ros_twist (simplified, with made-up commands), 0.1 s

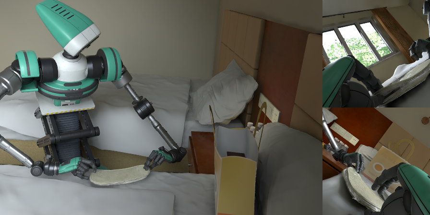R 475 -25 36, 26 72 -64, 22 60 77, 36, tips 15 21 124, 21 72 126, 4 72 125, -10 40 66, -22 39 60. L 537 230 35, 24 -85 -47, -13 45 -88, 0, tips 13 -36 125, 20 -51 125, 6 -50 127, -10 -43 56, -22 -42 50. Camera 1709 -420 819, -81 49 -34, 50 86 5

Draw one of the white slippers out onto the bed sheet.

right_twist: {linear: {x: 0.004, y: 0.004, z: 0.016}, angular: {x: 0.00, y: 0.00, z: 0.00}}
right_gripper: {position: 0.036}
right_thumb: {thumb_x: 0.000, thumb_y: 0.000, thumb_z: 0.000}
right_index: {index_x: 0.000, index_y: 0.000, index_z: 0.000}
right_middle: {middle_x: 0.000, middle_y: 0.000, middle_z: 0.000}
right_ring: {ring_x: 0.000, ring_y: 0.000, ring_z: 0.000}
right_little: {little_x: 0.000, little_y: 0.000, little_z: 0.000}
left_twist: {linear: {x: 0.002, y: 0.004, z: -0.019}, angular: {x: 0.00, y: 0.00, z: 0.00}}
left_gripper: {position: 0.000}
left_thumb: {thumb_x: 0.000, thumb_y: 0.000, thumb_z: 0.000}
left_index: {index_x: 0.000, index_y: 0.000, index_z: 0.000}
left_middle: {middle_x: 0.000, middle_y: 0.000, middle_z: 0.000}
left_ring: {ring_x: 0.000, ring_y: 0.000, ring_z: 0.000}
left_little: {little_x: 0.000, little_y: 0.000, little_z: 0.000}
